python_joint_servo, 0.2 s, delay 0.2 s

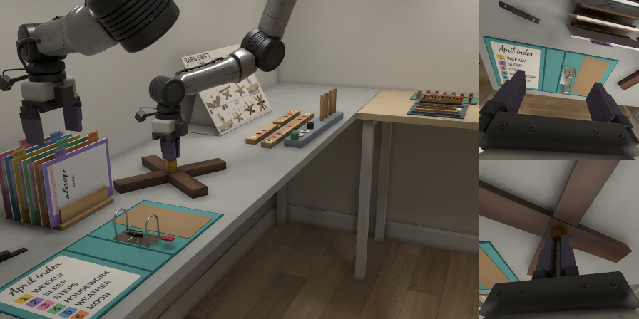R joints 20 4 -68 77 20 -82 60, 329 47 72, 0 0 -100, 7 -100 0, 10. L joints -12 61 -11 112 54 -81 25, 330 448 239, 0 0 -100, 0 -100 0, 94. Torso joints 753. Base. Camera -456 1215 518, 42 -85 -32, -90 -44 -2
right.servo_j([0.348, 0.074, -1.192, 1.350, 0.353, -1.426, 1.042])
right.gripper.move(0.010)
left.servo_j([-0.210, 1.071, -0.195, 1.961, 0.949, -1.406, 0.439])
left.gripper.move(0.094)
torso.move(0.753)
base.move(0.000, 0.000, 0.000)

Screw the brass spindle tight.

right.servo_j([0.192, -0.011, -0.945, 1.348, 0.144, -1.468, 1.739])
right.gripper.move(0.000)
left.servo_j([-0.210, 1.072, -0.194, 1.962, 0.950, -1.406, 0.440])
